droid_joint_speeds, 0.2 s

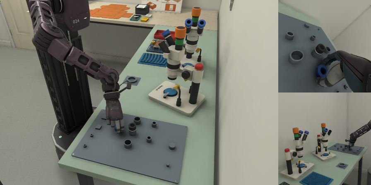R joints 84 36 -123 74 49 -55 106, 598 -273 16, 0 0 -100, 76 -65 0, 36, tips 13 14 105, 20 63 105, 6 63 105, -9 34 55, -18 33 50. Torso joints 686. Base. Camera 1045 -743 651, -48 65 -59, 81 59 0

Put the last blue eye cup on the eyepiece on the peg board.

[0.00, 0.00, 0.00, 0.00, 0.00, 0.00, 0.00, 0.64, 0.000, 0.011, 0.000, 0.000, -0.015, 0.000, 0.000, -0.016, 0.000, 0.000, 0.000, 0.000, 0.000, 0.000, 0.000, 0.000, 0.000, 0.000, 0.00]
